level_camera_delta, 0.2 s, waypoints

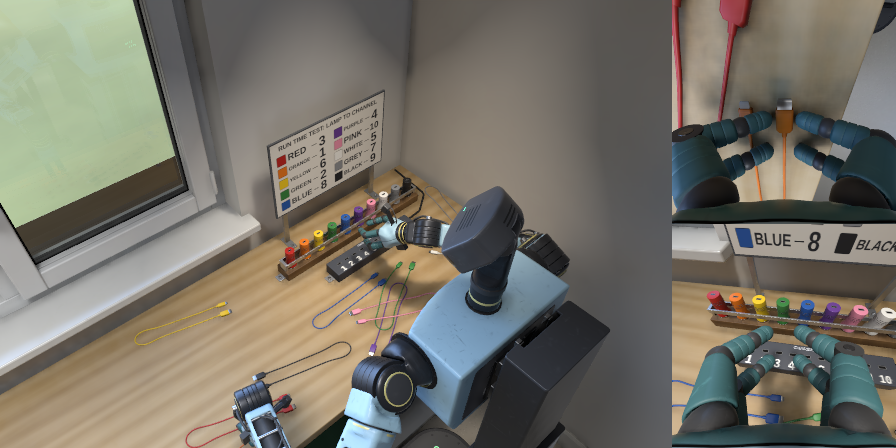R 76 1143 1124, -64 53 56, 66 0 75, 21, tips 19 -19 131, 19 18 131, -19 18 131, -19 -18 131. L -190 1302 573, 0 100 0, 69 0 -72, 19, tips 19 18 109, 19 -18 109, -19 -18 109, -19 18 109. Base. Camera 1294, -1 70 71, 100 2 0

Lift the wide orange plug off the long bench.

R499500500500500500501t500500500i500501500m500501500r500499500 L500502500501500500491t500495501i500504501m500504501r500496501 B500500500
